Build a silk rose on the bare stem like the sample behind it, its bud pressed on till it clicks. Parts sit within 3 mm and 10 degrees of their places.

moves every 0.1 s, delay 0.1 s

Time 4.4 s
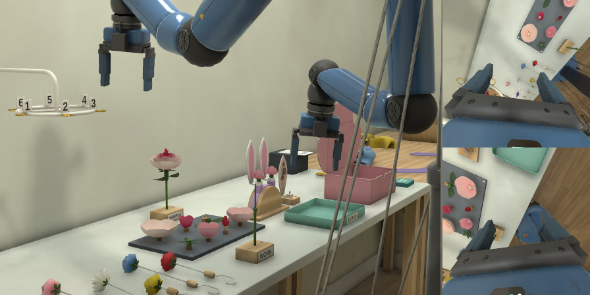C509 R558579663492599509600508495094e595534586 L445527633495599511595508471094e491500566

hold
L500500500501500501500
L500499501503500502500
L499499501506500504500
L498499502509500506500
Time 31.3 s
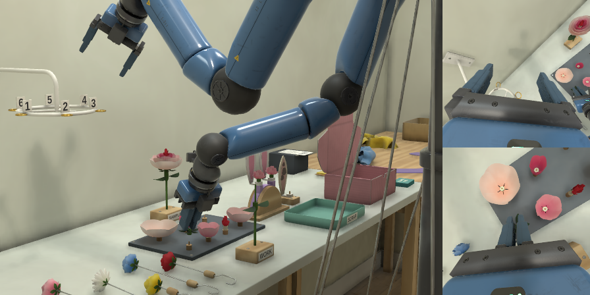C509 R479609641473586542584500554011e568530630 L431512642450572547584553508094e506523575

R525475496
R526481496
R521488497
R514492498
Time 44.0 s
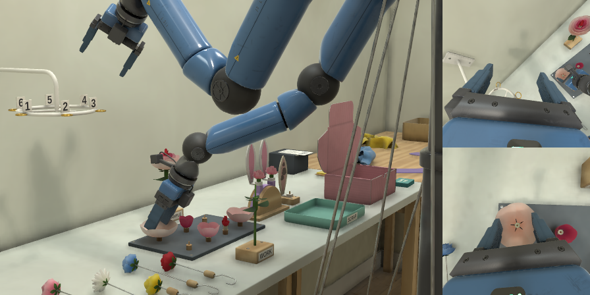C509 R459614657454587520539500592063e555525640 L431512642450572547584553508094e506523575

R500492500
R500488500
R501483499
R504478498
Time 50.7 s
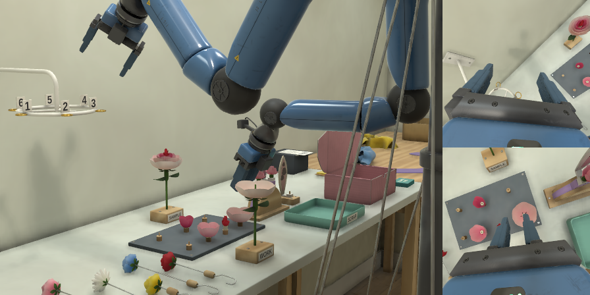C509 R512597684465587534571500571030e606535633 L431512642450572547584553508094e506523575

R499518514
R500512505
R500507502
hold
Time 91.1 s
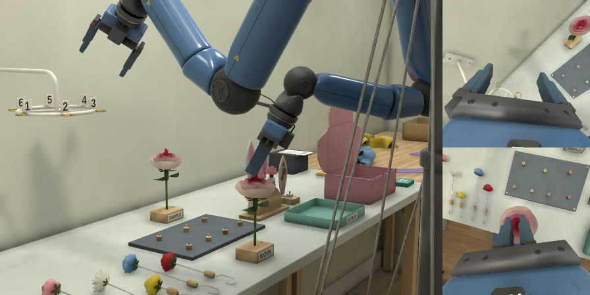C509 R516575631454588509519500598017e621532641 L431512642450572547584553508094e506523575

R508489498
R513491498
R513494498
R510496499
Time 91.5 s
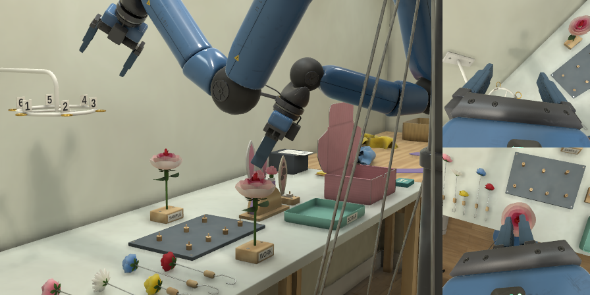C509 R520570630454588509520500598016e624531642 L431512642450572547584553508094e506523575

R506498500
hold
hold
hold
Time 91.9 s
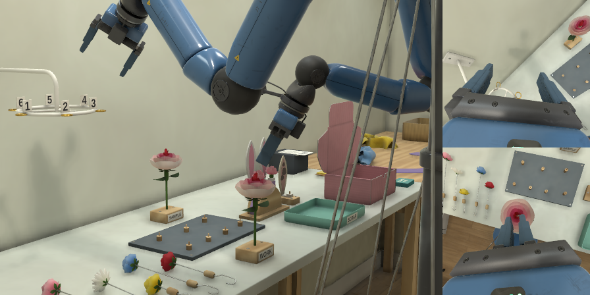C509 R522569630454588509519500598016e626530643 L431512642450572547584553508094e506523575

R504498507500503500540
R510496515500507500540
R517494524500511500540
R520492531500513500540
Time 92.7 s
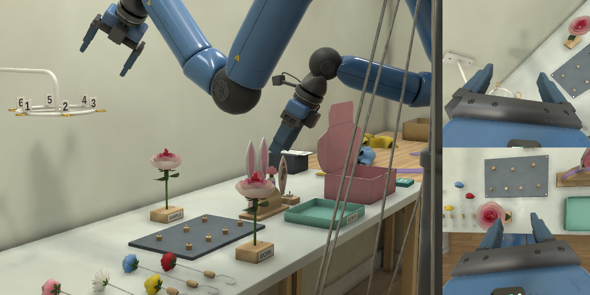C509 R534565648458588521545500589066e637526638 L431512642450572547584553508094e506523575

R505498509500504500500
R503499505501502500500
hold
hold
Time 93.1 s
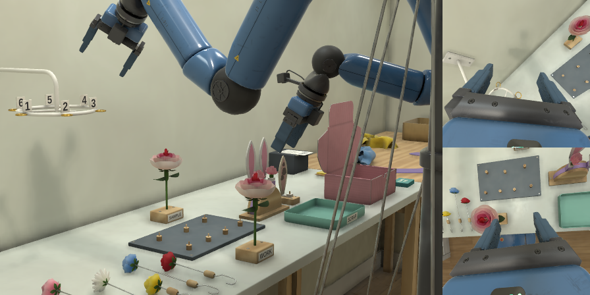C509 R537564651459588524550500587070e639525635 L431512642450572547584553508094e506523575

hold
hold
hold
hold
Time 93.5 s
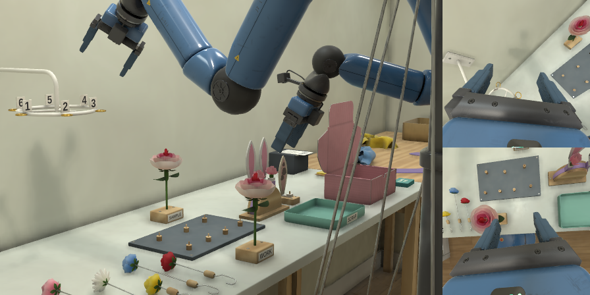C509 R537564651459588524550500587070e639525635 L431512642450572547584553508094e506523575

hold
hold
hold
hold
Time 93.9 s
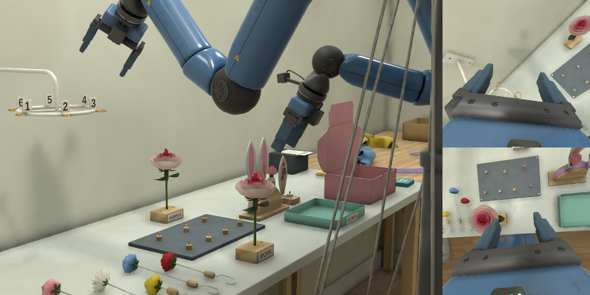C509 R537564651459588524550500587070e639525635 L431512642450572547584553508094e506523575

done
